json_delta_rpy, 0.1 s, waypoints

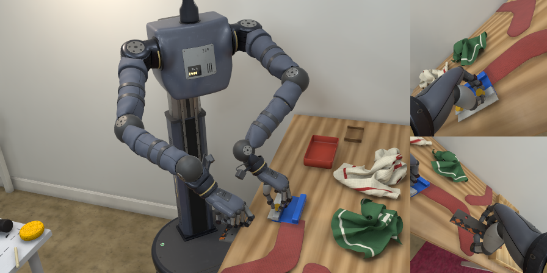R 720 -159 144, 5 5 -100, 69 72 8, 20, tips 16 22 107, 17 70 108, 6 45 63, -10 43 56, -22 42 51. L 579 62 45, 4 4 -100, -70 -71 -6, 10, tips 15 -33 124, 24 -57 126, 6 -59 125, -10 -43 56, -22 -42 50. Camera 1695 -594 1025, -82 31 -48, 39 92 -7

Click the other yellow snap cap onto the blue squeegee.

{"right": {"position": {"x": 0.8, "y": 0.6, "z": 0.6}, "rotation": {"roll": -0.3, "pitch": 0.2, "yaw": -0.1}, "grip": 0.06, "thumb": {"thumb_x": -0.4, "thumb_y": 3.7, "thumb_z": -1.9}, "index": {"index_x": 1.0, "index_y": -6.6, "index_z": -1.8}, "middle": {"middle_x": 0.0, "middle_y": 0.0, "middle_z": -0.1}, "ring": {"ring_x": -0.2, "ring_y": 0.3, "ring_z": -0.1}, "little": {"little_x": 0.4, "little_y": 0.0, "little_z": -0.1}}, "left": {"position": {"x": -0.4, "y": 0.3, "z": -2.3}, "rotation": {"roll": -0.1, "pitch": -0.1, "yaw": -0.2}, "grip": 0.00, "thumb": {"thumb_x": 1.1, "thumb_y": -9.5, "thumb_z": -2.8}, "index": {"index_x": -1.3, "index_y": 6.3, "index_z": -2.2}, "middle": {"middle_x": -0.2, "middle_y": 5.0, "middle_z": -2.0}, "ring": {"ring_x": -0.1, "ring_y": -0.3, "ring_z": -0.1}, "little": {"little_x": 0.9, "little_y": 1.3, "little_z": 1.1}}}
